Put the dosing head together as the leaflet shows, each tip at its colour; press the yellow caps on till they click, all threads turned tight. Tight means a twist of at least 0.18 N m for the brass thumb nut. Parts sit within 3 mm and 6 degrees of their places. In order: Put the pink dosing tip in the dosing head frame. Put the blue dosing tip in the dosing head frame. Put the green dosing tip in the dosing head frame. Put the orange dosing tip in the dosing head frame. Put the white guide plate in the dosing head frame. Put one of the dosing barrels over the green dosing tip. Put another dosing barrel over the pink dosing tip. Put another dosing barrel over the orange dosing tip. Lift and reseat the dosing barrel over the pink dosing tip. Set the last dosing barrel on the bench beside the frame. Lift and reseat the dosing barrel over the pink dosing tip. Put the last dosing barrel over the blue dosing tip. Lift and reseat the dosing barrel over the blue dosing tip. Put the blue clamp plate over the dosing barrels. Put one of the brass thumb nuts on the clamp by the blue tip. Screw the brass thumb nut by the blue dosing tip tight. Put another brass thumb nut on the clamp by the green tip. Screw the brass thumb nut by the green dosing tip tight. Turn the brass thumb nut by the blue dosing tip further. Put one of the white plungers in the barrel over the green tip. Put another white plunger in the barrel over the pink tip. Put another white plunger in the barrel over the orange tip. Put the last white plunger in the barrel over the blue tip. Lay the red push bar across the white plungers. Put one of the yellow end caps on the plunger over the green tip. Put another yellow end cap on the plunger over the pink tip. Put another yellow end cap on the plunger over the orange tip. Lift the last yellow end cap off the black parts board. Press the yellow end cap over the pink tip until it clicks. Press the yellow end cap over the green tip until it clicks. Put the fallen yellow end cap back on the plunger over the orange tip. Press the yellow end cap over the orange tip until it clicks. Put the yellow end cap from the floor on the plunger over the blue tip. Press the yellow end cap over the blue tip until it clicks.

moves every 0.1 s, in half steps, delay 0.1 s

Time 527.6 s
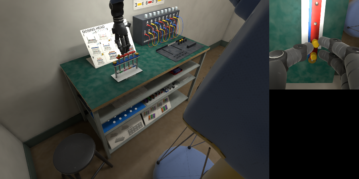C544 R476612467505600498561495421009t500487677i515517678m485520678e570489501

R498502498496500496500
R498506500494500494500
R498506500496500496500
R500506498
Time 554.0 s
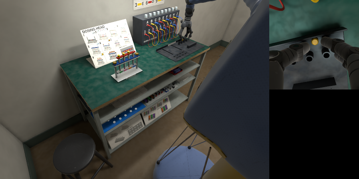C544 R623656616500600500593500538037t500480676i515522678m485556678e675532525

R500504498
R500502498
hold
hold
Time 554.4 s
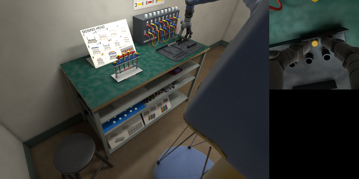C544 R623658616500600500593500538037t500480676i515522678m485556678e675533525

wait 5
Rt500502500i500498500
Ri500497499
Rt500502500
Rt500502500i500497499
Rt500502500i500498500
Rt500502500i500498500
Rt500502500i500498500
Rt500503500i500498500
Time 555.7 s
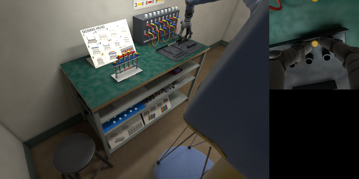C544 R623658616500600500593500538031t500484676i515518678m485556678e675533525

Rt500503500i500497500
hold
Rt500503500
Ri500497499
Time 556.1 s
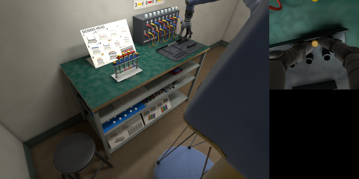C544 R623658616500600500593500538029t500485677i515517678m485556678e675533525

Rt500503499
R500494496t500504499
R500492496t500505498
R500490496
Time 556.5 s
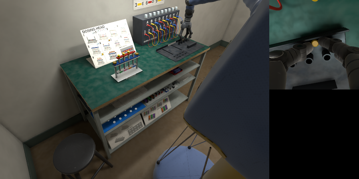C544 R623658616500600500593500538028t500487677i515518678m485556678e675533525

R500488498
R500480498
R498470494
R485460479500504498500
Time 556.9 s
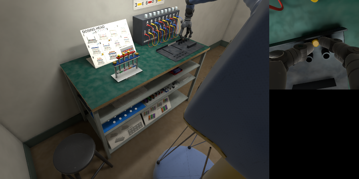C544 R623655616500600500593500538027t500488676i515518678m485556678e676531525

R468454462500506498500
R449454445500510500500
R438460432500514500500
R432466426498516500500
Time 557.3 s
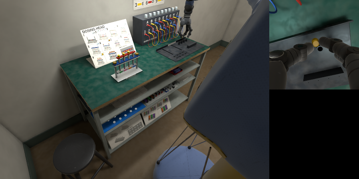C544 R615646607500600500595500532027t500488676i515518678m485556678e680528523

R430468424498516500500
R430468424498518500500e490488501
R430470424498518500500e484486503
R428470424498520502500e482494505
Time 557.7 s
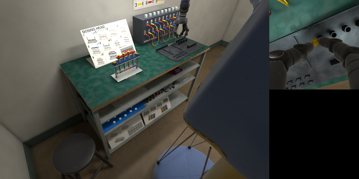C544 R599639591500600500598500519027t500488676i515519678m485556678e680525523

R428470424498520502500e480494505
R430472424498522500500e474492507
R430472424498522500500e469494508
R430474424498522500500e466488508
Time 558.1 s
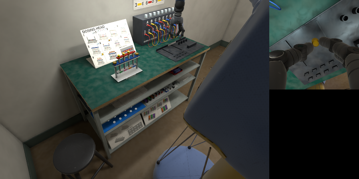C544 R583634574500600500600500503027t500488676i515518678m485556678e675522524

R430474426498522500500e456468506
R430472426498522502500e456466504
R428472424498522502500e458480506
R432474424498524500500e456488508
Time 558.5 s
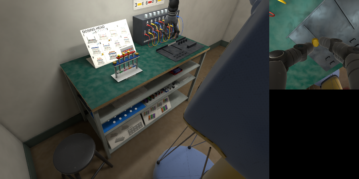C544 R568628558500600500599500485027t500488676i515519678m485556678e666516525

R430476424498524500500e448486507
R428476424498524500500e442466501
R430476424498524500500e442462499
R430474424498522500500e444476501
